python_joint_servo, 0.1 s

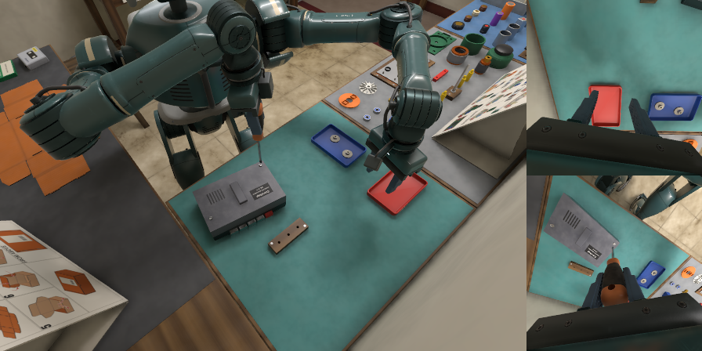R joints 112 8 -76 96 -68 97 -146, 339 60 233, 2 12 -99, -86 51 4, 32. L joints 105 50 -98 88 -81 94 -48, 508 286 111, 0 0 -100, -100 -8 0, 55. Torso joints 265. Base. Camera 756 -77 676, -53 18 -83, 39 92 -5
right.servo_j([1.952, 0.146, -1.320, 1.682, -1.179, 1.692, -2.546])
right.gripper.move(0.032)
left.servo_j([1.833, 0.867, -1.703, 1.528, -1.408, 1.647, -0.831])
left.gripper.move(0.055)
torso.move(0.265)
base.move(0.000, 0.000, 0.000)

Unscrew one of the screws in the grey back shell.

right.servo_j([1.963, 0.144, -1.317, 1.690, -1.154, 1.697, -2.477])
right.gripper.move(0.000)
left.servo_j([1.833, 0.867, -1.703, 1.529, -1.409, 1.646, -0.831])
